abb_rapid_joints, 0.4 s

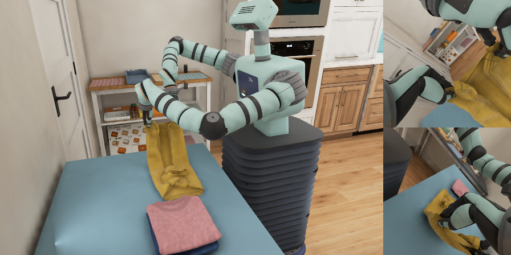R joints 110 59 -99 116 126 -42 -13, 414 -42 179, -1 -6 -100, 0 100 -6, 1, tips 11 29 105, 18 41 105, 4 44 105. L joints 77 26 -45 77 110 -86 -5, 541 -43 179, 1 -5 -100, -7 100 -5, 0, tips 12 -30 104, 18 -41 105, 3 -39 105. Torso joints 217. Base. Camera 633 992 588, -24 -89 -39, -96 27 -2
T_ROB_R: MoveAbsJ [109.8,59.1,-99.2,116.2,126.4,-42.2,-13.2], vmax, fine, tool0;
T_ROB_R: g_MoveTo 1.3;
T_ROB_R: Set_thumb [11.4,28.7,105.4];
T_ROB_R: Set_index [18.3,41.3,105.3];
T_ROB_R: Set_middle [4.1,43.9,104.9];
T_ROB_L: MoveAbsJ [76.7,26.2,-44.6,77.1,109.8,-86.4,-4.8], vmax, fine, tool0;
T_ROB_L: g_MoveTo 0.0;
T_ROB_L: Set_thumb [11.7,-30.4,103.9];
T_ROB_L: Set_index [17.6,-40.8,105.1];
T_ROB_L: Set_middle [2.7,-38.6,105.4];
Set_torso [217.5];
Set_base [0.0,0.0,0.0];

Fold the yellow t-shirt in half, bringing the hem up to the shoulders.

T_ROB_R: MoveAbsJ [109.6,59.0,-99.1,116.2,126.3,-42.1,-13.3], vmax, fine, tool0;
T_ROB_R: g_MoveTo 0.0;
T_ROB_R: Set_thumb [16.2,61.4,89.7];
T_ROB_R: Set_index [14.8,21.7,94.7];
T_ROB_R: Set_middle [3.7,35.4,100.0];
T_ROB_L: MoveAbsJ [76.7,26.2,-44.5,77.0,110.1,-86.4,-4.9], vmax, fine, tool0;
T_ROB_L: Set_thumb [15.9,-57.8,90.9];
T_ROB_L: Set_index [15.6,-21.8,95.0];
T_ROB_L: Set_middle [5.1,-28.6,99.2];
